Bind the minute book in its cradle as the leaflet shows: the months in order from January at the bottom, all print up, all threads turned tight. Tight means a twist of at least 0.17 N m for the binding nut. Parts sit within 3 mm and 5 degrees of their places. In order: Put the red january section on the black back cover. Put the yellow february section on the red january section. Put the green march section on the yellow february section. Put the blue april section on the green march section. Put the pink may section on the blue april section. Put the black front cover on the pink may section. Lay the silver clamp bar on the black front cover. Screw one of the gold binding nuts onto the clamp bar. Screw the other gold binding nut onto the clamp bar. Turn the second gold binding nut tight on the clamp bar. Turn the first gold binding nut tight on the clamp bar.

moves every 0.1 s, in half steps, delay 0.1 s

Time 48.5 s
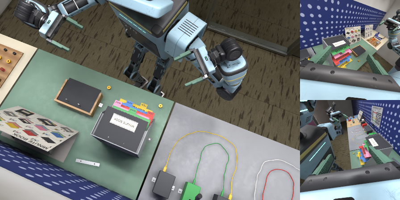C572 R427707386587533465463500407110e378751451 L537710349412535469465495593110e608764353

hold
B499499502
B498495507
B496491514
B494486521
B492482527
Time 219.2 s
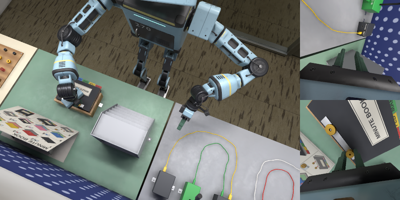C572 R404811346500600500576500565024e399756423 L549793307465568436465427442030e637748374

R500500500500542500508
R500500500500512500500
hold
hold
hold
R500500500500452500500
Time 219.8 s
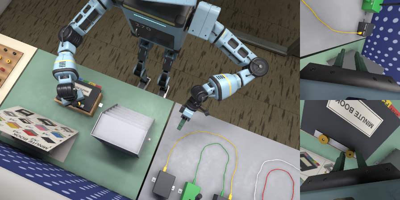C572 R404811346500600500592500540032e400757423 L549793307465568436465427442030e637748374

R500500500502406501500
R500500500502390501500
R501500498500390500500
R500500500500390500500
R500500500500390500500
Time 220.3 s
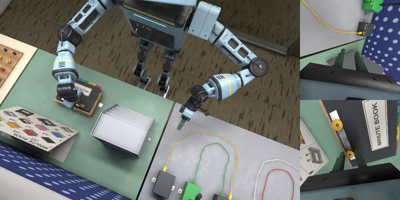C572 R404811346500600500529500596032e399755423 L549793307465568436465427442030e637748374

R500498500500390500500
R500500500499388502500
R500500500499390502500
R500500500502390501500
R498498499502390501500
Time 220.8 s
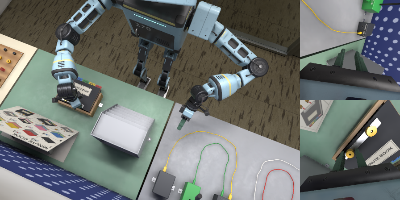C572 R404811346500600500440500580032e398753423 L549793307465568436465427442030e637748374

R500500500500390500500
R500500500500390500500
R500500500499390502500
R500500500499388502500
R500500500502390501500
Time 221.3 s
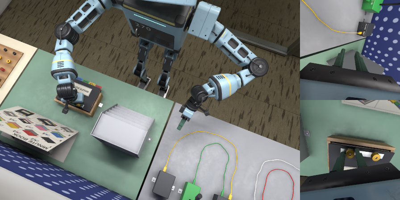C572 R404811346500600500401500489032e398751423 L549793307465568436465427442030e637748374

R501500498502390501500
R500500500500388500500
R500500500500390500500
R500498500502390501500
R500500500502388501500
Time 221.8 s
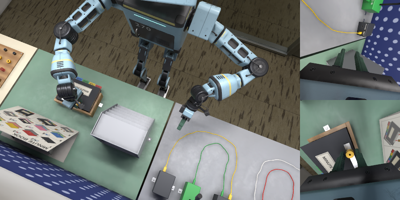C572 R404811346500600500459500409032e397749422 L549793307465568436465427442030e637748374

R500500500500388500500
R500500500500390500500
R500500500502392501500
R500500500501390503500
R500500500500390500500
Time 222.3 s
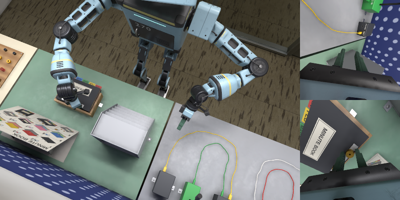C572 R404811346500600500559500419032e397747422 L549793307465568436465427442030e637748374

R500500500500388500500
R500500500502398501500
R500500500502436501500
hold
hold
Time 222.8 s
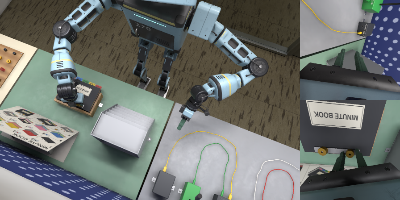C572 R404811346500600500600500496032e397746422 L549793307465568436465427442030e637748374

R500500500500500500468
hold
hold
hold
R500500500500508500500
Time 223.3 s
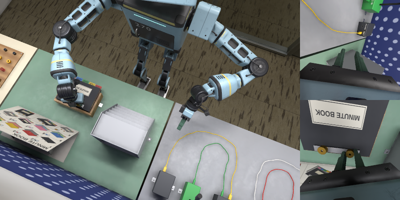C572 R404811346500600500600500497024e397746422 L549793307465568436465427442030e637748374

R500500500498546499500
R500500500498588499500
R500500500498608499500
R500500500500610500500
R502500501499610497500
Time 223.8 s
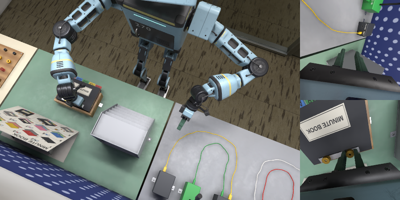C572 R404811346500600500584500446024e397747422 L549793307465568436465427442030e637748374

R502500501498610499500
R501500498498612499500
R501500498498612499500
R501500498498610499500
R501500498498610499500
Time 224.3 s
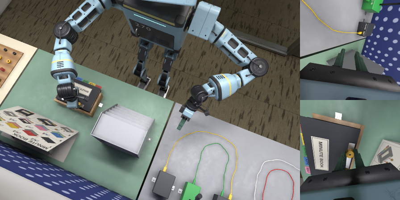C572 R404811346500600500485500401023e397749422 L549793307465568436465427442030e637748374

R501500498498610499500
R501500498498610499500
R501500498498612499500
R501500498498612499500
R500500500498612499500
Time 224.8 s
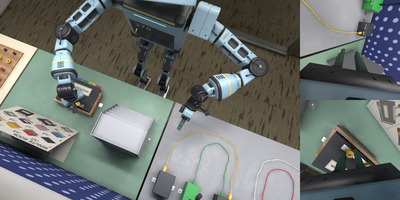C572 R404811346500600501407500463023e398750422 L549793307465568436465427442030e637748374

R500500500498610499500
R500500500498610499500
R501500498498612499500
R501500498498610499500
R500500500498610499500
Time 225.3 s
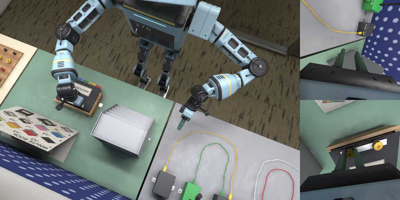C572 R404811346500600500415500553023e398752423 L549793307465568436465427442030e637748374

R500500500498610499500
R500500500499610497500
R500500500499612497500
R500500500498610499500
R500500500500610500500
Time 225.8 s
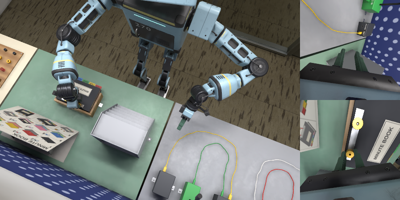C572 R404811346500600500504500600023e399755423 L549793307465568436465427442030e637748374

R500500500500610500500
R500500500498612499500
R500500500498604499510
R500500500500564500508
R500500500500522500500
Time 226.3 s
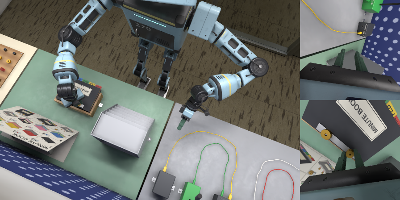C572 R404811346500600500590500544032e400757423 L549793307465568436465427442030e637748374

hold
hold
R500500500500500500500
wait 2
R500500500500454500500
R500500500500408500500
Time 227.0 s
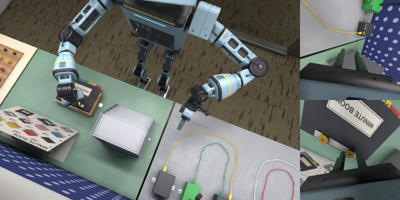C572 R404811346500600500585500552031e400757423 L549793307465568436465427442030e637748374

R500498500500390500500
R500498500500388500500
R500500500501388503500
R500500500501390503500
R500500500500390500500
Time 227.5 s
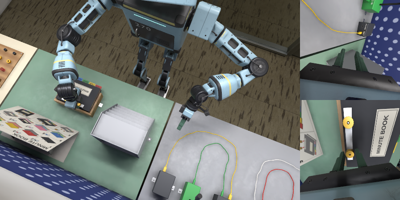C572 R404811346500600500499500600031e399754423 L549793307465568436465427442030e637748374

R500500500500388500500
R500500500500388500500
R500500500502390501500
R500500500502392501500
R500500500500390500500
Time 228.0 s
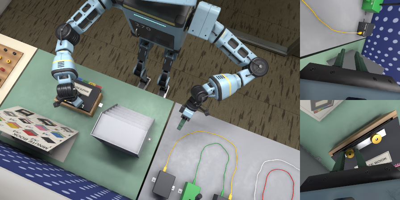C572 R404811346500600500418500558031e398752423 L549793307465568436465427442030e637748374

R500500500500390500500
R500500500500390500500
R500498500499388502500
R498498499499388502500
R500500500502390501500
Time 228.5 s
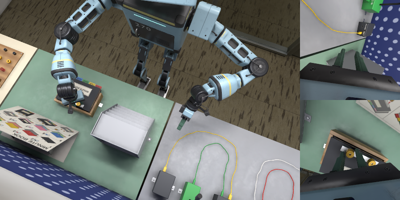C572 R404811346500600500409500459031e397750423 L549793307465568436465427442030e637748374

R500500500502390501500
R500500500500390500500
R500500500500390500500
R500500500502388501500
R500500500502388501500
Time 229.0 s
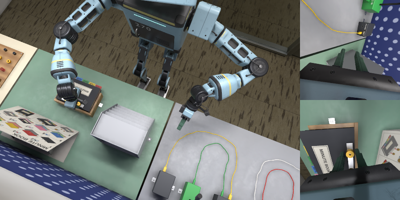C572 R404811346500600500490500401031e397748422 L549793307465568436465427442030e637748374

R501500498500390500500
R500500500500390500500
R500500500502388501500
R500500500501390503500
R500500500500390500500
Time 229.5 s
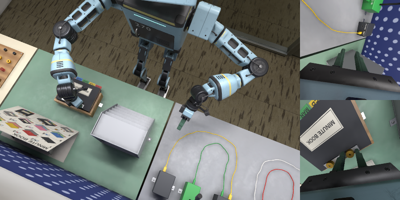C572 R404811346500600500581500441031e397747422 L549793307465568436465427442030e637748374

R500500500502396501500
R500500500500436500500
R501500498500476500500
R500500500
R500500500500500500468
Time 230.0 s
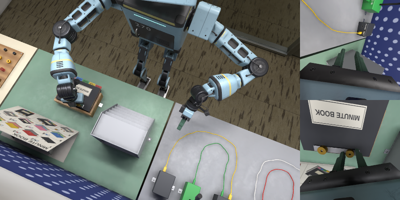C572 R404811346500600500600500498031e397746422 L549793307465568436465427442030e637748374

hold
hold
hold
R500500500500508500500
R500500500500548500500
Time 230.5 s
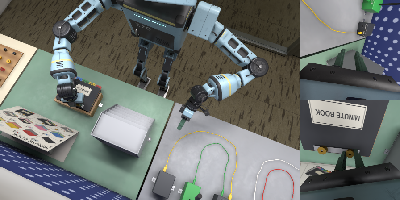C572 R404811346500600500600500497023e397746422 L549793307465568436465427442030e637748374

R500500500500588500500
R500500500498606499500
R502500501498610499500
R502500501498610499500
R502500501499612497500
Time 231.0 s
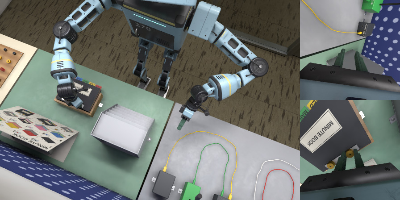C572 R404811346499600500563501422023e397747422 L549793307465568436465427442030e637748374

R503500499499610497500
R503500499498610499500
R503500499498612499500
R501500498498610499500
R501500498498610499500
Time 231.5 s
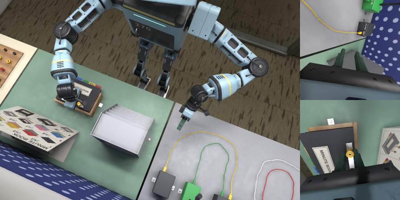C572 R404811346500600501464501407023e398749422 L549793307465568436465427442030e637748374

R501500498498610499500
R501500498498612499500
R501500498497612501500
R501500498497610501500
R501500498498610499500
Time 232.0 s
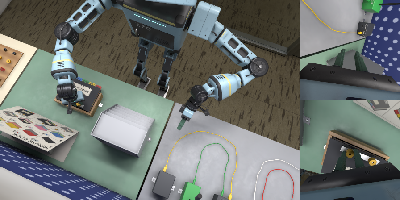C572 R404811346500600501401500484023e398750422 L549793307465568436465427442030e637748374

R501500498498610499500
R501500498498610499500
R501500498498612499500
R501500498498612499500
R500500500498610499500
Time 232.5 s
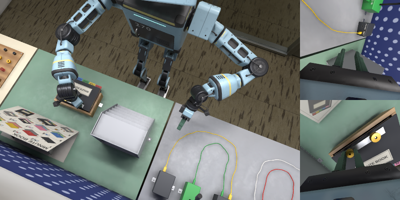C572 R404811346500600500436499577023e398753422 L549793307465568436465427442030e637748374

R500500500498610499500
R500500500498610499500
R500500500498612499500
R500500500498612499500
R500500500498612499500
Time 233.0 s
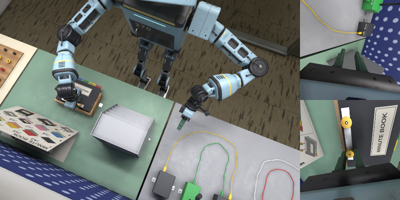C572 R404811346500600500534500594023e399755423 L549793307465568436465427442030e637748374

R500500500498610499500
R500500500500604500510
R500500500500564500508
hold
R499500502
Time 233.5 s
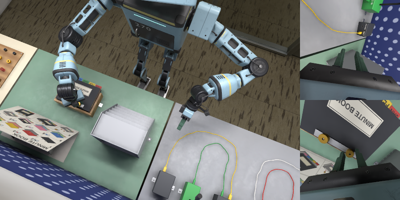C572 R404811346500600500592500540031e400757423 L549793307465568436465427442030e637748374

R499500502500500500500
R500500500
hold
hold
R500500500500454500500
R500500500500408500500
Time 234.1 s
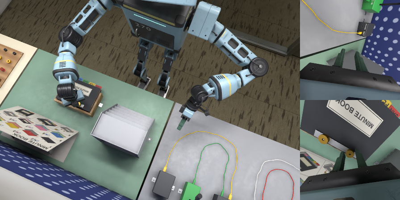C572 R404811346500600500590500544031e400758423 L549793307465568436465427442030e637748374

R500500500500390500500
R500498500500390500500
R500500500501390503500
R500500500501390503500
R500500500500390500500
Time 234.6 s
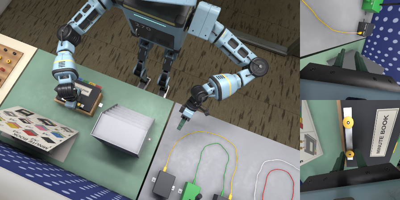C572 R405811346500600500509500600031e399755423 L549793307465568436465427442030e637748374

R498500499500390500500
R500500500500390500500
R500500500502388501500
R500498500502390501500
R500500500500390500500
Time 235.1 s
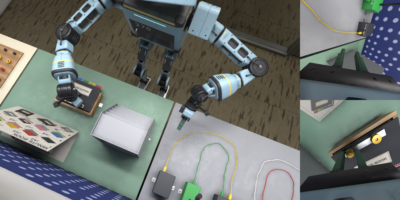C572 R404811346500600500413500549031e398752422 L549793307465568436465427442030e637748374

R500500500500388500500
R500500500500390500500
R500498500499390502500
R500500500499390502500
R500500500502388501500
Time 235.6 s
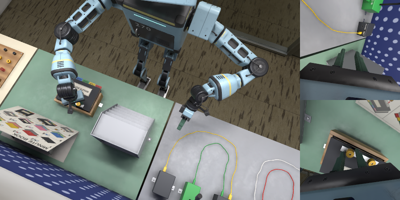C572 R404811346500600500414500450031e397750423 L549793307465568436465427442030e637748374

R500500500502388501500
R500500500500390500500
R500500500500390500500
R500500500502390501500
R500500500502390501500
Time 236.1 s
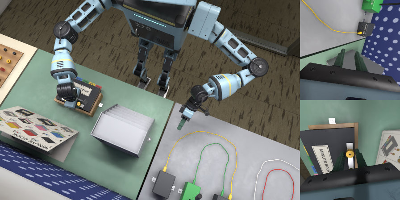C572 R404811346500600500490500400031e397749422 L549793307465568436465427442030e637748374

R501500498500390500500
R500500500500390500500
R500500500502390501500
R500500500501390503500
R500500500499390502500
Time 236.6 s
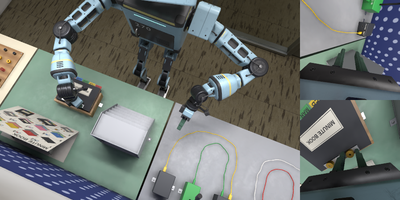C572 R404811346500600500581500441031e397747422 L549793307465568436465427442030e637748374

R500500500500396500500
R500500500502436501500
R500500500502478501500
R500500500500496500500
R500500500500500500468
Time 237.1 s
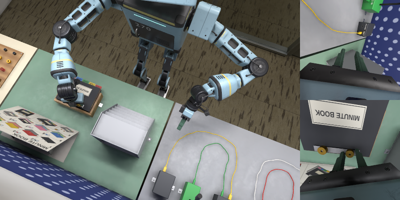C572 R404811346500600500600500497031e397746422 L549793307465568436465427442030e637748374

R500500500
hold
hold
R500500500500508500500
R500500500498546499500
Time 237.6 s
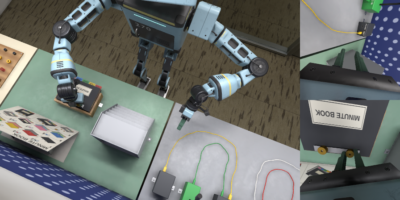C572 R404811346499600500600501495024e397746422 L549793307465568436465427442030e637748374

R500500500498588499500
R500500500499606497500
R500500500499610497500
R501500498498610499500
R501500498498610499500
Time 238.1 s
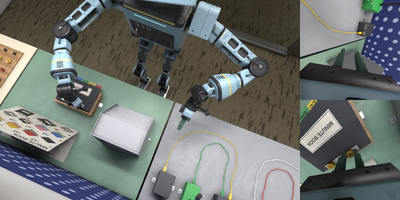C572 R404811346500600500563500422023e397747422 L549793307465568436465427442030e637748374

R501500498498610499500
R500500500498612499500
R500500500498610499500
R501500498498610499500
R501500498498610499500
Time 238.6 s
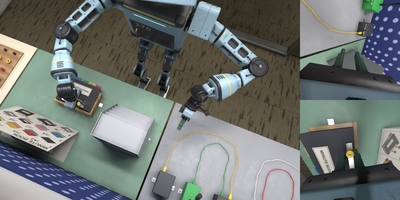C572 R404811346500600501455500411023e398749422 L549793307465568436465427442030e637748374

R501500498498610499500
R501500498498610499500
R500500500498610499500
R500500500498610499500
R500500500500612500500
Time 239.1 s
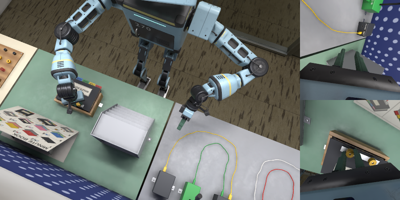C572 R404811346500600500401500483023e398751423 L549793307465568436465427442030e637748374

R501500498500610500500
R501500498498610499500
R500500500498612499500
R500500500498610499500
R500500500499612497500
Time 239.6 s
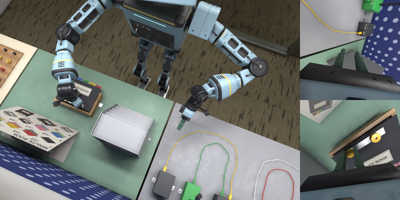C572 R404811346500600500436500577023e398753423 L549793307465568436465427442030e637748374

R500500500498610499500
R500500500498610499500
R500500500498612499500
R500500500498612499500e500502500
R500500500498610499500
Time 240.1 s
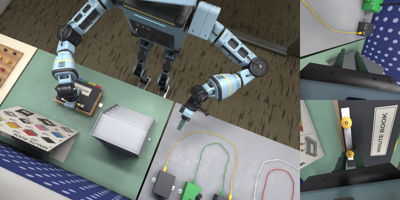C572 R404811346500600500534500594023e399755423 L549793307465568436465427442030e637748374

R500500500498610499500
R500500500500604500510
R500500500500566500508
hold
hold
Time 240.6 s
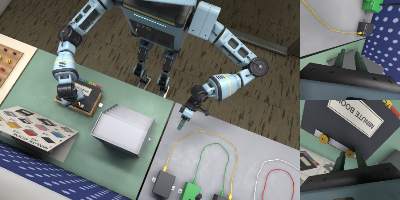C572 R404811346500600500592500540031e400757423 L549793307465568436465427442030e637748374

hold
R500500500500500500500
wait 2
R500498500500454500500
R500498500500408500500
R500500500500392500500
R500502500502390501500
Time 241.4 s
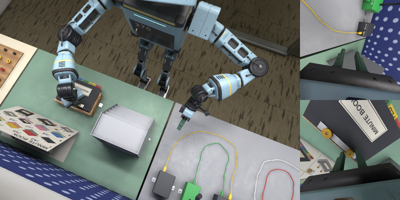C572 R404811346500600500573500568031e399756423 L549793307465568436465427442030e637748374

R500500500502388501500
R500498500500388500500
R500500500500390500500
R500500500499390502500
R500500500499390502500
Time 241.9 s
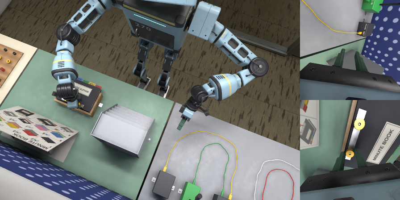C572 R404811346500600500478500598031e398753423 L549793307465568436465427442030e637748374

R500500500502390501500
R500500500502390501500
R501500498500390500500
R500500500500388500500
R500498500500388500500
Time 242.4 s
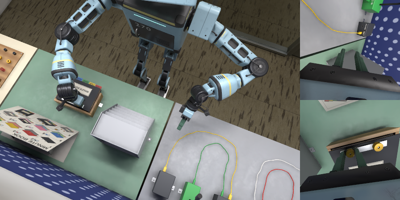C572 R404811346500600500405500530031e398751422 L549793307465568436465427442030e637748374

R500498500500390500500
R500500500499390502500
R500502500501390503500
R500500500502390501500
R500498500500390500500
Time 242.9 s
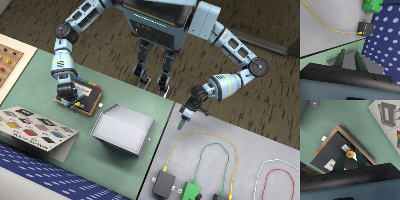C572 R404811346500600500433500425031e397749422 L549793307465568436465427442030e637748374

R500500500500390500500
R500500500502390501500
R500500500502388501500
R500500500500388500500
R500500500500390500500
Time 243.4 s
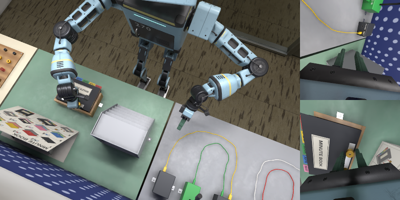C572 R404811346500600500521500402031e397747422 L549793307465568436465427442030e637748374

R498500499501390503500
R500500500501390503500
R500500500502390501500
R500500500502398501500
R500500500500436500500
